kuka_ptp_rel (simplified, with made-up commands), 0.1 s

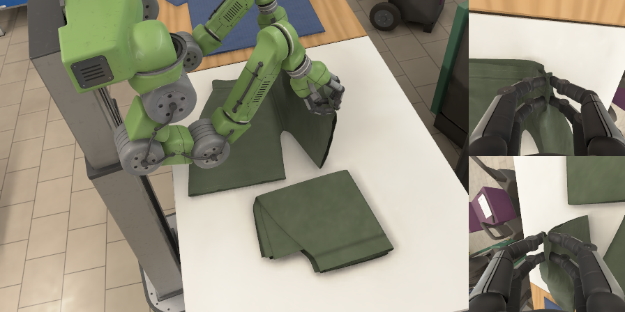R joints -3 -36 91 90 110 151 -56, 473 -205 233, 50 -8 -86, -85 12 -51, 0, tips 18 -7 144, 18 8 143, -18 9 143, -18 -7 143. L joints 3 -24 85 65 118 154 -75, 496 210 131, 20 -4 -98, 97 -15 20, 1, tips 19 9 145, 18 -8 143, -18 -8 143, -18 9 144. Torso joints 662. Base. Camera 65 -993 1064, 11 65 -75, 94 -31 -13

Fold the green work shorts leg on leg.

R: PTP_REL {A1 -1.31, A2 -3.52, A3 -0.84, A4 5.63, A5 -0.95, A6 -0.32, A7 0.56}
L: PTP_REL {A1 0.47, A2 -2.53, A3 -0.08, A4 3.51, A5 0.66, A6 -0.38, A7 0.04}
L: GRIP(0.0)
